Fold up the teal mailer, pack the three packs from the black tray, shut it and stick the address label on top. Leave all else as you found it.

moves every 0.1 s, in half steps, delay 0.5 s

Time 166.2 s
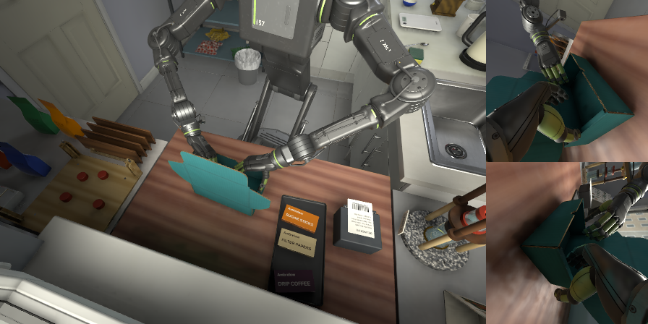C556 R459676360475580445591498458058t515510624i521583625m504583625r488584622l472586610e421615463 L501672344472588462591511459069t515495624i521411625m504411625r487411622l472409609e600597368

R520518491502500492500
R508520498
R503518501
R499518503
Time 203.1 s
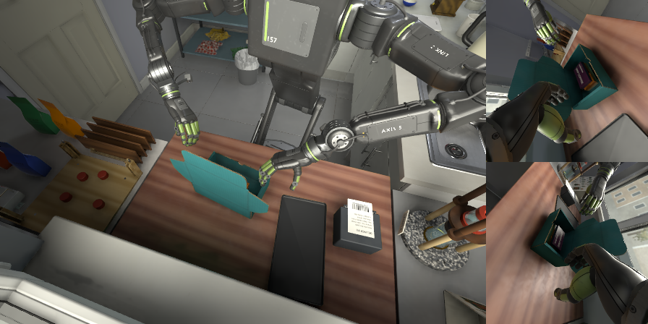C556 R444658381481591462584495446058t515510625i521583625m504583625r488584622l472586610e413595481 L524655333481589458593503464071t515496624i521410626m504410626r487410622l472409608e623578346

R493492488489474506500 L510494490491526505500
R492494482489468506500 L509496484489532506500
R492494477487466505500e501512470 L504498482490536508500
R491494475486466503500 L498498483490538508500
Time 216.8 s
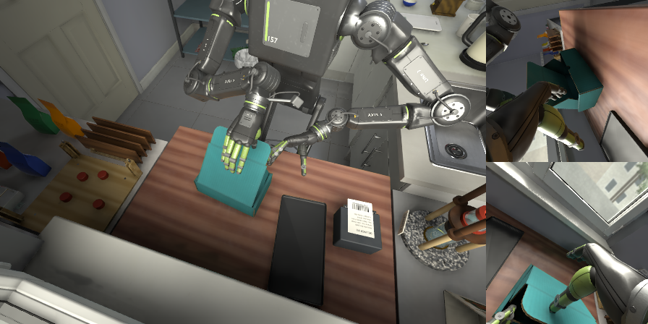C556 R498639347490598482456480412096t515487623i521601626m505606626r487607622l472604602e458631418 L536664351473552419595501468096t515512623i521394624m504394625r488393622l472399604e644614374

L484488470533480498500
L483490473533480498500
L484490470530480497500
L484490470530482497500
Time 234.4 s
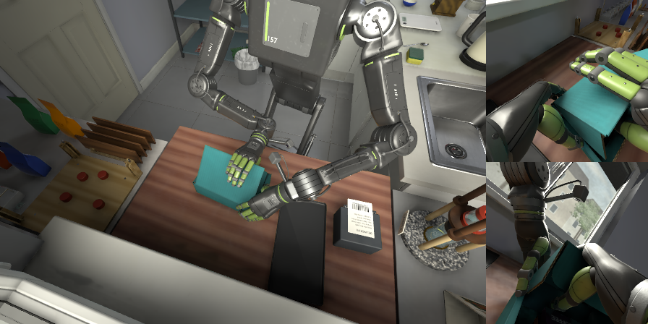C556 R496663340464558427475418448096t515491623i521606624m505606626r487607622l472603603e457643433 L504676332477584550577484562096t515509623i521394624m504394625r488393622l472396602e603630355

hold
Rt500502501 Li501500500
hold
hold
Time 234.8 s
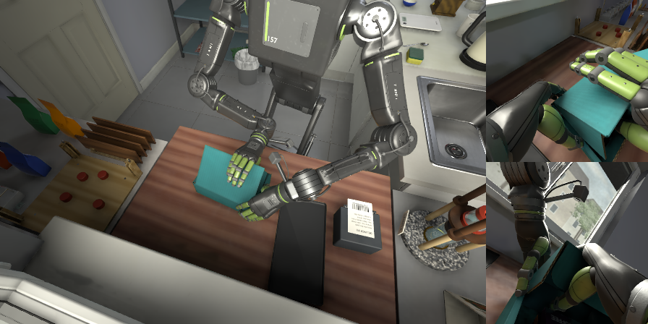C556 R496663340464558427475418448096t515491623i521606624m505606626r487607622l473598605e457643433 L504676332477584550577484562096t515509623i521394624m504394625r488393622l472396602e603630355

hold
Rt500502500
hold
Rl501499501
Rt499502501
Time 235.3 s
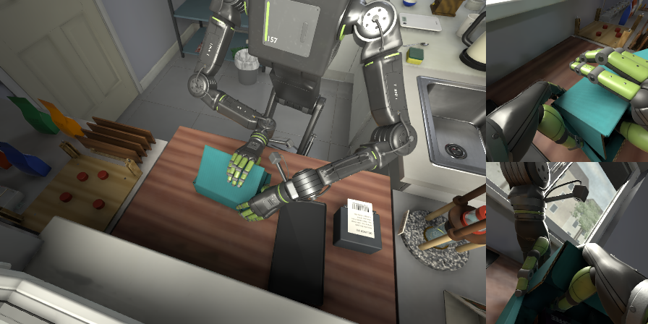C556 R496663340464558427475418448096t516491623i521606624m505606626r487607622l473597605e457643433 L504676332477584550577484562096t515509623i521394624m504394625r488393622l472396602e603630355

hold
hold
Rl499500500
Rt500502500
Rt500502500l499501499
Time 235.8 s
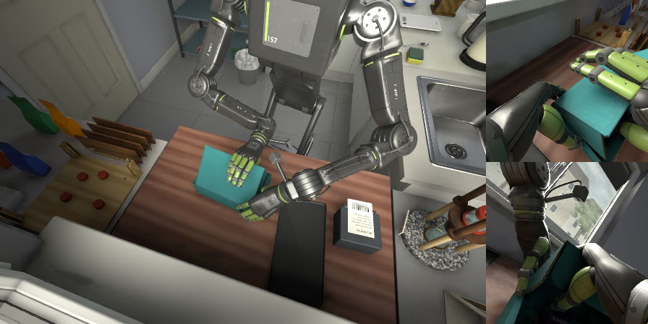C556 R496663340464558427475418448096t516491623i521606624m505606626r487607622l474597606e457643433 L504676332477584550577484562096t515509623i521394624m504394625r488393622l472396602e603630355

Rl500502499
Rl500503499
hold
hold
Rl499502499
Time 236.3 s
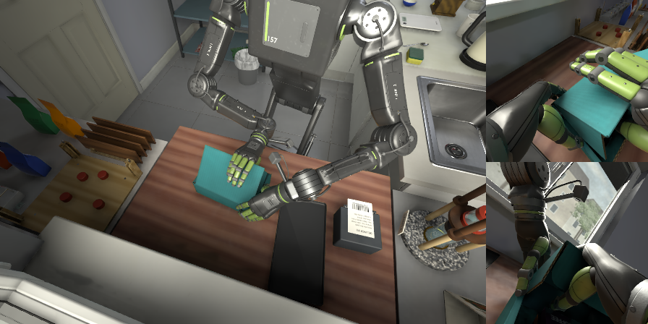C556 R496663340464558427475418448096t515490623i521606624m505606626r487607622l473597606e457643433 L504676332477584550577484562096t515509623i521394624m504394625r488393622l472396602e603630355

Rl499502498
Rl499502498
Rl499502498
Rl499502498
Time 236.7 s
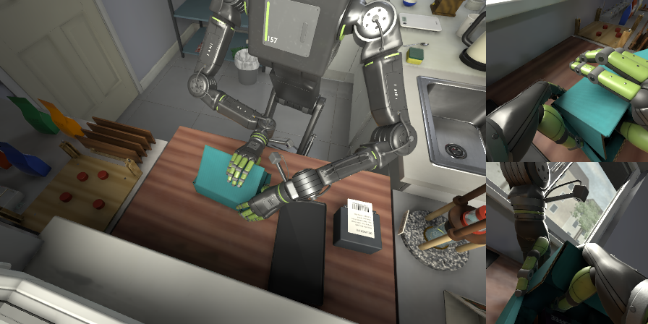C556 R496663340464558427475418448096t515491623i521606624m505606626r487607622l473602604e457643433 L504676332477584550577484562096t515509623i521394624m504394625r488393622l472396602e603630355

hold
Rl499503498
hold
Rl499504498
Li499500500
Rl499505497
hold
Rl499502498
Li501500500
hold
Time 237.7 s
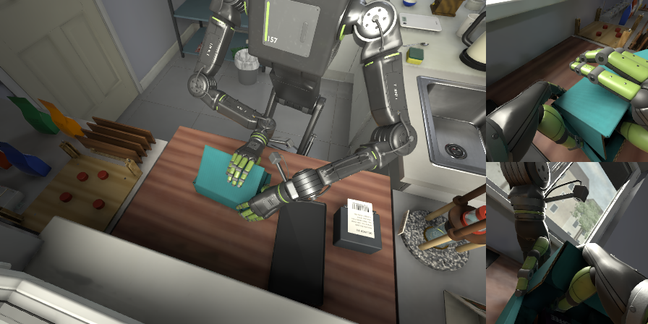C556 R496663340464558427475418448096t515491623i521606624m505606626r487607622l472603603e457643433 L504676332477584550577484562096t515509623i521394624m504394625r488393622l472396602e603630355

hold
hold
hold
Rl500502499
hold
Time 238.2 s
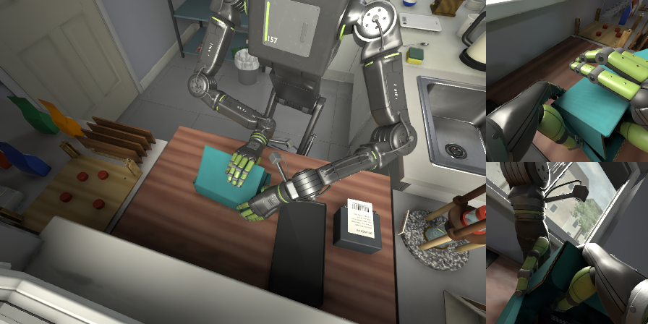C556 R496663340464558427475418448096t515491623i521606624m505606626r487607622l472604602e457643433 L504676332477584550577484562096t515509623i521394624m504394625r488393622l472396602e603630355

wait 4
Rl500499501
Rt500501501
hold
Rl500499501
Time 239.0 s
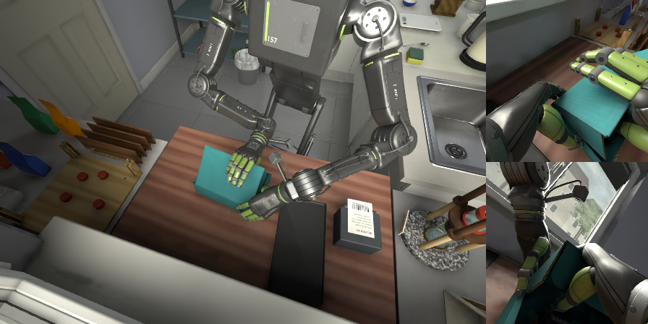C556 R496663340464558427475418448096t515491623i521606624m505606626r487607622l472606601e457643433 L504676332477584550577484562096t515509623i521394624m504394625r488393622l472396602e603630355

Rt501503500
hold
hold
Rt500502501
Li501499500
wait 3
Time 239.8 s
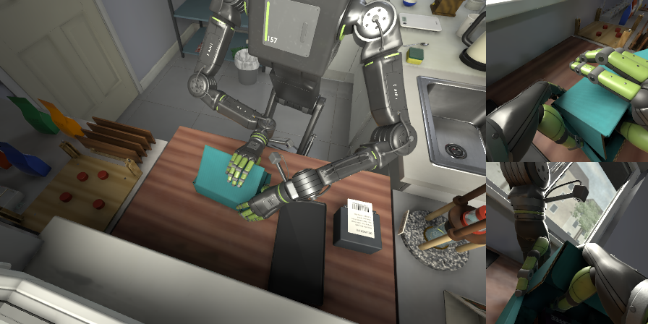C556 R496663340464558427475418448096t516491623i521606624m505606626r487607622l472604602e457643433 L504676332477584550577484562096t515509623i521394624m504394625r488393622l472396602e603630355

Rt500502500 Li499500500
hold
Rl500501500
Rt499501500 Li500501500
hold
Rl501499500
Rl501500500
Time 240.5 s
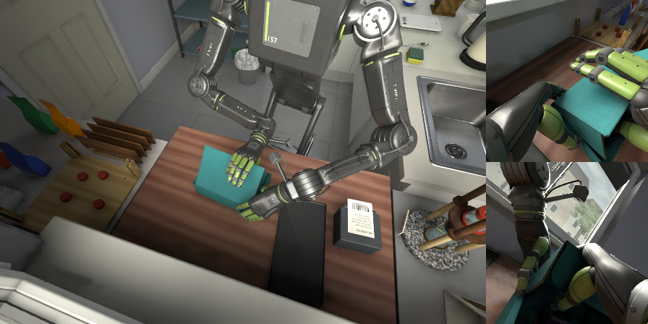C556 R496663340464558427475418448096t516491623i521606624m505606626r487607622l472604602e457643433 L504676332477584550577484562096t515509623i521393624m504394625r488393622l472396602e603630355

hold
hold
Rl500499501
hold
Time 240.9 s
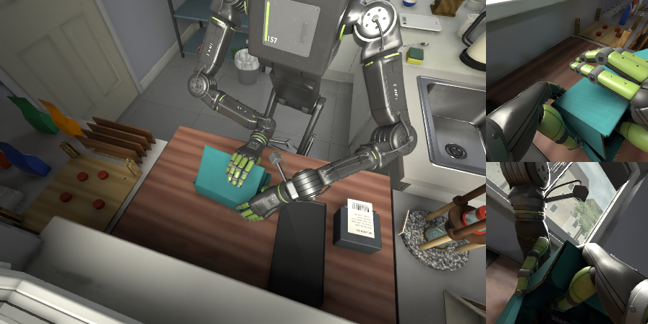C556 R496663340464558427475418448096t515491623i521606624m505606626r487607622l472604602e457643433 L504676332477584550577484562096t515509623i521394624m504394625r488393622l472396602e603630355

Rl499499500
hold
hold
hold
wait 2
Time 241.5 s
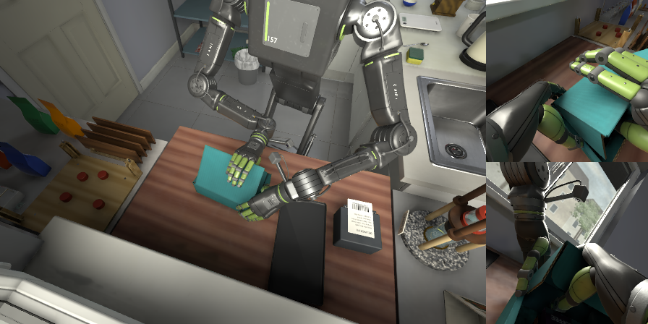C556 R496663340464558427475418448096t515491623i521606624m505606626r487607622l473604603e457643433 L504676332477584550577484562096t515509623i521394624m504394625r488393622l472396602e603630355

Rt500501501
Rl499503498
Rl499504498
hold
Rl499505497
R503494510504500498500
R511488528512498493500e491498505
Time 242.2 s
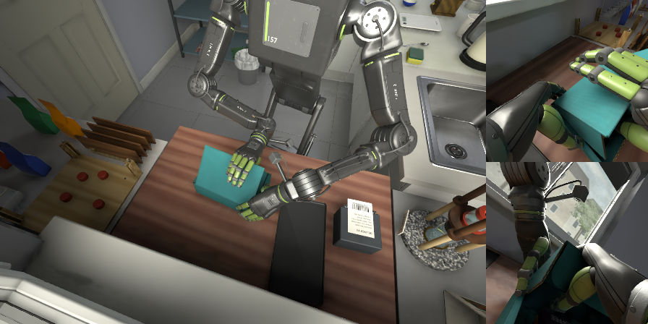C556 R496663340464558427475418448096t515489623i521606624m505606626r487607622l472602604e457643433 L504676332477584550577484562096t515509623i521394624m504394625r488393622l472396602e603630355

R518482545521500488500l500499500e490500510
R524478555525500487500l500498501e495504512
R527474561525500488500e500506512
R528468562524500489500t500498500l501497502e505508509
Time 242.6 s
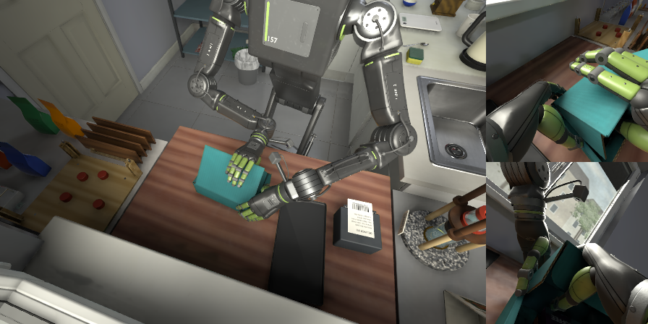C556 R496663340464558427475418448096t515490623i521606624m505606626r487607622l471607601e457643434 L504676332477584550577484562096t515509623i521394624m504394625r488393622l472396602e603630355

R525462554524500489500t500497500e510506501
R519462540524500489500t500497500l501499501e513502491
R509464520525500488500l500501500e513496482
R497468499527500487500e512492475
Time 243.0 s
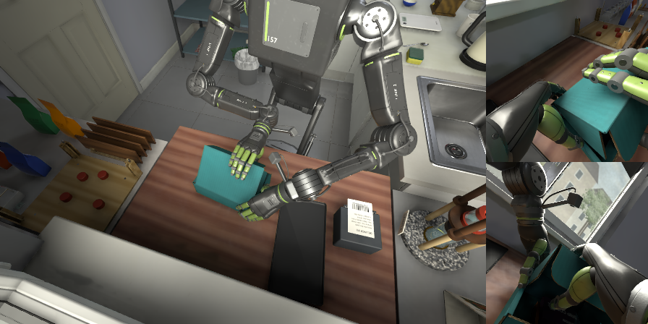C556 R501660350470572437469430436096t515491623i521606624m505606626r487607622l471606601e456643436 L504676332477584550577484562096t515509623i521394624m504394625r488393622l472396602e603630355

R492470486529500486500e511488471
R489472483531502485500e513484465
R489472481530502484500
R489474481530500484500
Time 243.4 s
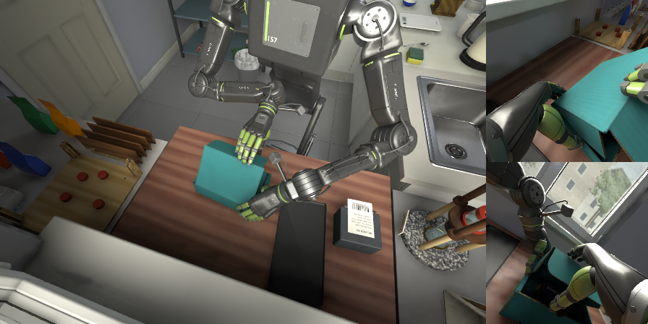C556 R506653361476584452464446424096t515488623i521606624m505606626r487607622l472604602e458644435 L504676332477584550577484562096t515509623i521394624m504394625r488393622l472396602e603630355

R491480487524500489500
R495488496511500496500
hold
hold
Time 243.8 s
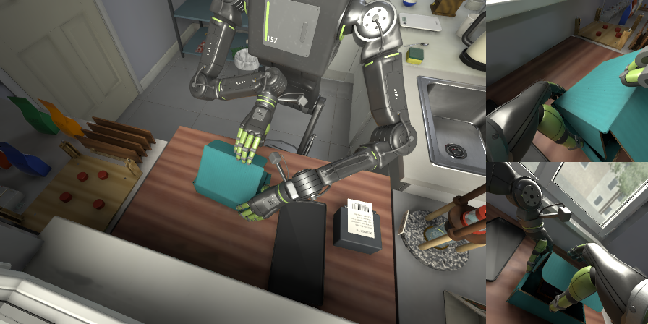C556 R505648358486595473458469414096t515488623i521606624m505606626r487607622l472603603e461641428 L504676332477584550577484562096t515509623i521394624m504394625r488393622l472396602e603630355

hold
hold
hold
hold
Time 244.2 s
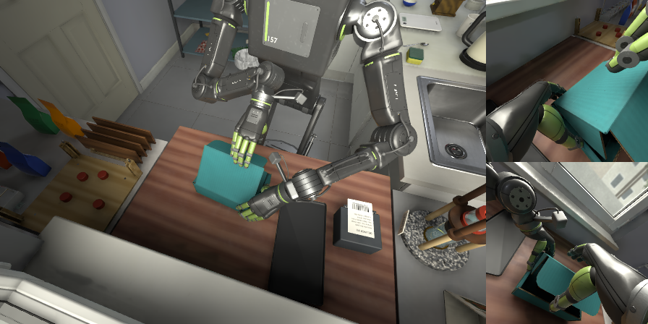C556 R504645356493599486457485411096t515488623i521606624m505606626r487607622l472603603e463639424 L504676332477584550577483562096t515509623i521394624m504394625r488393622l472396602e603630355

R498498505
hold
hold
hold
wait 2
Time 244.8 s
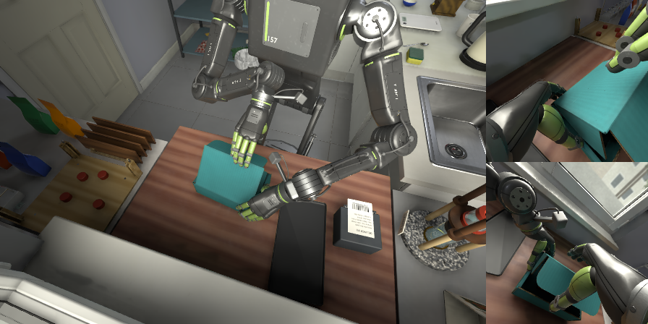C556 R504645356493599486457484411096t515488623i521606624m505606626r487607622l472603603e463639424 L504676332477584550577484562096t515509623i521394624m504394625r488393622l472396602e603630355

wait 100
R491506489504500498500t500514502i500485502m499491500r500490500l500492504
R483514473509500495500t500516502i500483502m499488500r500488500l500490505
R479516466511500494500t499514501i500486501m500489500r500488500l500490505
R483516468509500495500t499509500i500496500m500489500r500488500
R485520476501500497500t500502500i500497500m500491500r500495500l500496501
R491522487494500501500t500502500i500497500m500495500r500495500l500497501
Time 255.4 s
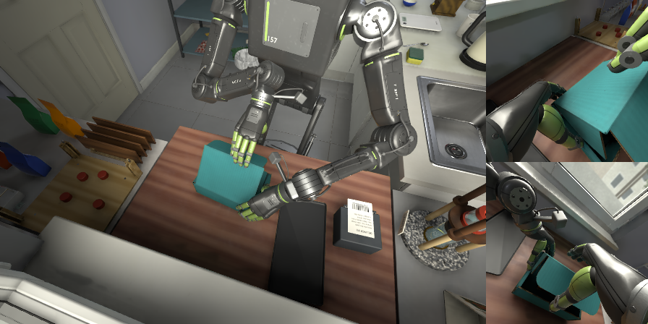C556 R504645356493599486457485411096t515489623i521605624m505606626r487607622l472603603e463639424 L504676332477584550577484562096t515509623i521394624m504394625r488393622l472396602e603630355

R496526500489500506500i500499500m500501500
R501528511484500509500t500507500i500499500m500501500r500496500l500497500
R503530514480500509500i500499500l500498500e487516530
R505532513480500509500m500499500r500497500l500499500
